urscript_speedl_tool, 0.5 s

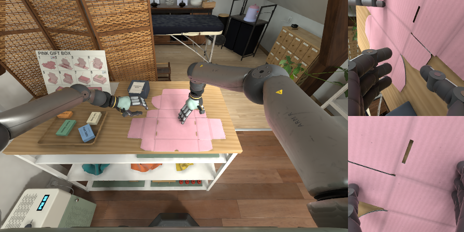R 111 613 542, -1 100 1, -91 0 -41, 126, tips 0 -76 145, 23 75 146, 0 74 146, -23 74 147. L -180 560 542, 73 62 29, -57 79 -23, 39, tips 0 29 145, 23 -27 147, 0 -27 147, -23 -27 147. Base. Head 0 49. Camera 1491, 0 75 66, 100 0 0

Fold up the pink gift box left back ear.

speedl(in_tool([0.044, 0.026, -0.001, 0.01, 0.00, -0.01]), a=5) # right
rq_move(0) # right
set_thumb([0.000, 0.000, 0.000]) # right
set_index([0.000, 0.000, 0.000]) # right
set_middle([0.000, 0.000, 0.000]) # right
set_ring([0.000, 0.000, 0.000]) # right
speedl(in_tool([0.000, 0.000, 0.000, 0.00, 0.00, 0.00]), a=5) # left
rq_move(176) # left
set_thumb([0.000, 0.000, 0.000]) # left
set_index([0.000, 0.000, 0.000]) # left
set_middle([0.000, 0.000, 0.000]) # left
set_ring([0.000, 0.000, 0.000]) # left
set_base([0.001, 0.000, 0.000])
set_head([0.00, 0.00])
